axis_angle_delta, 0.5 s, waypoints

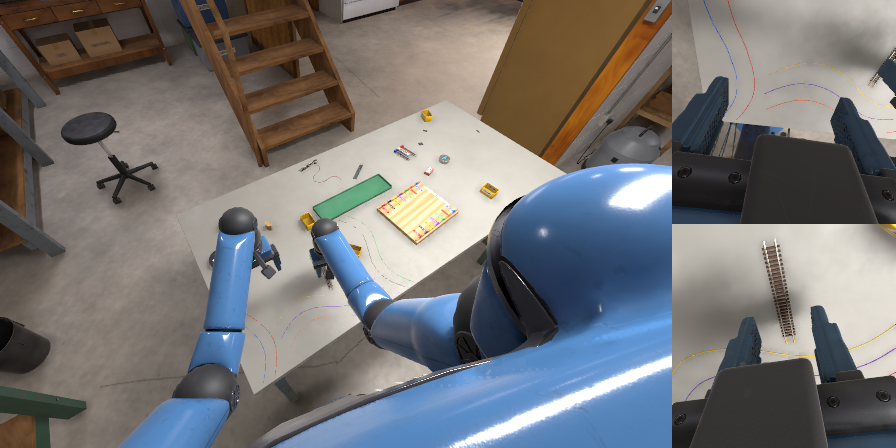R 522 -254 52, 0 0 -100, -19 -98 0, 47. L 529 -51 212, 0 0 -100, 0 -100 0, 94. Base. Camera 94 -38 943, 52 -31 -80, -51 -86 0

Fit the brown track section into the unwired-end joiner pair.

right position: 2.4 -0.4 -2.9; rotation: -0.77 -0.48 0.41 0.1; gripper: 3.9
left position: 0.0 0.0 0.0
base: 0.0 0.0 0.0
